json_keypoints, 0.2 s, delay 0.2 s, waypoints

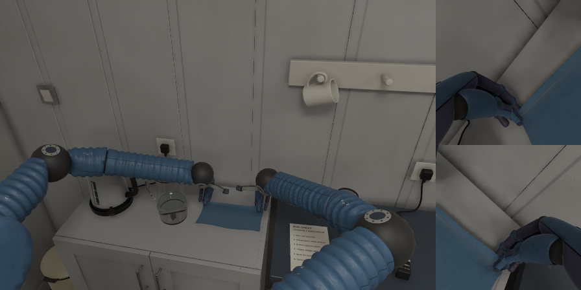R 850 -329 28, -5 8 -100, 100 3 -5, 0, tips 14 32 144, 24 44 143, 7 45 142, -10 42 138. L 847 -110 27, -4 16 -99, -100 -2 4, 0, tips 14 -34 144, 23 -47 142, 6 -46 143, -10 -42 138. Camera -113 -409 949, 82 20 -54, 22 -98 -3
{"right": {"points": [855.5, -339.1, 147.8, 839.8, -329.7, 28.8, 859.8, -329.2, 27.9], "thumb": [14.2, 31.8, 144.0], "index": [23.7, 43.9, 142.8], "middle": [7.1, 44.6, 142.4], "ring": [-10.5, 42.2, 137.8]}, "left": {"points": [852.2, -128.2, 145.6, 837.0, -109.8, 27.6, 856.9, -109.3, 26.8], "thumb": [14.0, -34.0, 143.9], "index": [22.6, -46.6, 142.1], "middle": [5.9, -45.9, 142.6], "ring": [-10.3, -42.2, 137.6]}}

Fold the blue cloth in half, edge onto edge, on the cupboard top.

{"right": {"points": [855.1, -339.8, 148.0, 813.2, -330.1, 30.1, 886.7, -328.8, 27.0], "thumb": [14.8, 3.4, 143.0], "index": [24.2, 76.6, 143.3], "middle": [6.1, 80.9, 142.7], "ring": [-10.6, 76.4, 138.6]}, "left": {"points": [852.5, -127.3, 145.8, 789.6, -110.6, 29.7, 904.3, -107.9, 24.8], "thumb": [15.4, 16.3, 142.8], "index": [25.3, -100.6, 145.2], "middle": [6.2, -103.1, 144.2], "ring": [-11.0, -102.3, 140.0]}}
